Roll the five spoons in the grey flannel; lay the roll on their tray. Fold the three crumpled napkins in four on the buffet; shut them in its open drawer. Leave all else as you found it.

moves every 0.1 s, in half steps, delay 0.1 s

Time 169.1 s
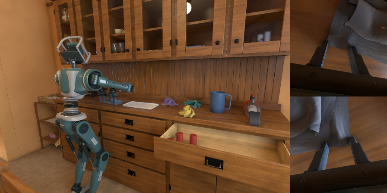C511 R411597665500600500575500434040e459544607 L371597697500600500585500447044e298532710

R496506504500500500494 L504504497
R496506503 L504506497500500500494
R496506503497500501494 L506506496
R496508503 L504504496499500502494
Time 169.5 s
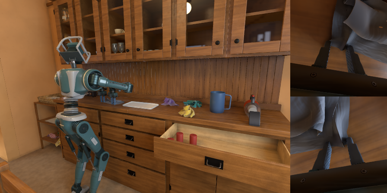C511 R410597666500600501575500434029e458544608 L372597697500600500585500447033e299532710

R496506503500500500494 L504504497
R496506503 L504506497498500499494
R496508503500500500494 L504506497
R496506503 L504506497500500500494
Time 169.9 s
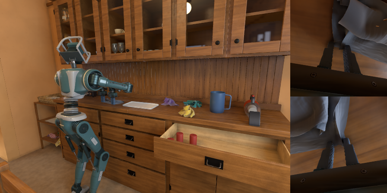C511 R409597667500600501575500434017e458545609 L373597696500600500584500446021e300532710

R496508503497500501494 L505506498
R494508504 L506506496499500502494
R494506504500500500497 L507506495
R496506503500500500500 L504504497500500500497
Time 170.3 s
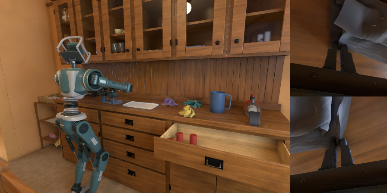C511 R408597667500600500575500434006e457545610 L375597695500600500584500446009e301532710

R499506502499500502497
R500508500 L500506500500500500497
hold
R501506498498500499500
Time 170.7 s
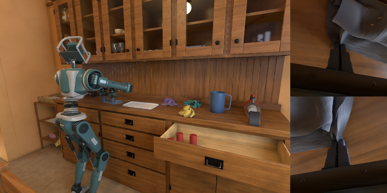C511 R407597668500600501575501434002e456545611 L375597695501600501584500446002e302532710

hold
R500508500498500499504
L497506501497498501504
hold
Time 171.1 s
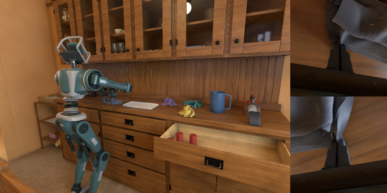C511 R407597668500600500575500434002e456545611 L375597695500600501584500446002e302532710

L500506500499500502500
hold
hold
L497506501
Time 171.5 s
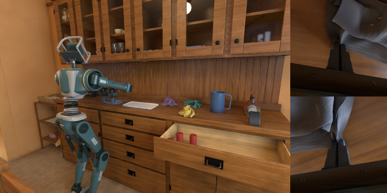C511 R407597668500600500575500434002e456545611 L375597695500600500584500446002e302532710

hold
R501506498
R500504496499496502500 L496504498
R498502495499492502500 L494502495500502500500
R496498489499486502500 L491498491500504500500
R494494486500482500500 L488494487499506502500
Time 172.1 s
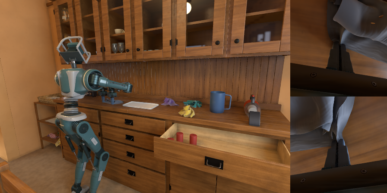C511 R407597667500600500578500437002e456545611 L374597694500600500584500446002e302532710

R490494484500488500500 L487494482
R488496480 L484498478
R487498478 L481500475
R487500478 L483500476
